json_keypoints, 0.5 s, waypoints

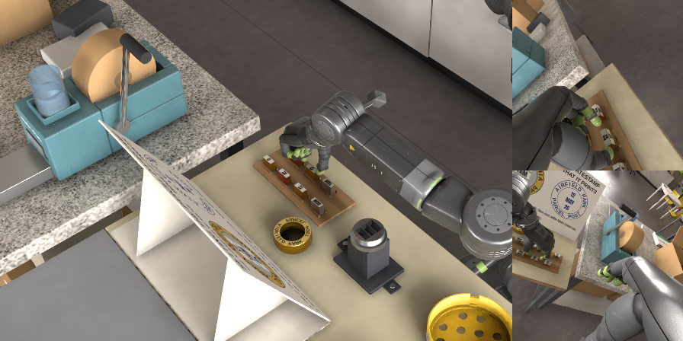R 329 -289 334, 0 0 -100, 100 0 0, 96, tips 15 -12 123, 21 106 124, 4 106 125, -13 107 122, -28 104 102. L 511 -138 46, 1 0 -100, -25 97 0, 19, tips 15 -23 124, 15 -71 125, 6 -43 74, -10 -40 66, -21 -39 60. Base. Camera 931 939 1207, -19 -68 -71, -93 36 -9
{"right": {"points": [329.4, -288.9, 454.4, 271.2, -288.4, 334.4, 387.2, -288.6, 334.3], "thumb": [14.9, -12.0, 123.1], "index": [21.1, 105.7, 124.2], "middle": [3.9, 106.2, 125.3], "ring": [-12.5, 106.7, 121.6], "little": [-28.2, 104.4, 102.2]}, "left": {"points": [509.9, -138.2, 166.4, 505.7, -118.8, 46.4, 515.6, -157.0, 46.4], "thumb": [15.0, -22.8, 124.0], "index": [15.0, -70.9, 125.4], "middle": [5.7, -43.5, 73.8], "ring": [-9.6, -40.5, 65.9], "little": [-21.1, -38.9, 60.1]}, "base": [0.0, 0.0, 0.000]}

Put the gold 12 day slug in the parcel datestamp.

{"right": {"points": [329.1, -289.0, 454.4, 271.0, -288.6, 334.5, 387.0, -288.8, 334.4]}, "left": {"points": [509.8, -137.7, 152.1, 506.2, -120.9, 32.1, 515.0, -154.8, 32.2], "thumb": [14.9, -27.3, 124.0], "index": [15.0, -65.4, 125.4], "middle": [5.3, -43.6, 73.1], "ring": [-9.6, -40.5, 65.7], "little": [-20.9, -38.9, 60.2]}}
